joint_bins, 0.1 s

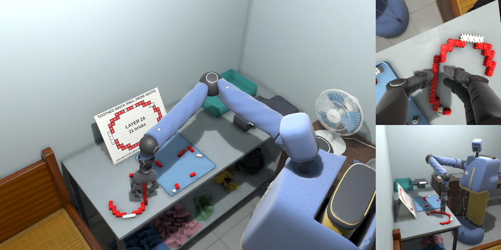R joints 102 5 -107 97 -69 6 133, 705 187 837, 6 7 -100, 64 76 10, 23, tips 0 -23 177, 15 21 178, -15 22 178. Torso joints 595. Base. Camera -61 921 2320, 41 -59 -69, -80 -60 3

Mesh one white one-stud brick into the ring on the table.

128 136 129 142 128 123 133 37 128 128 128 128 128 128 128 128 128 128 128 128 128
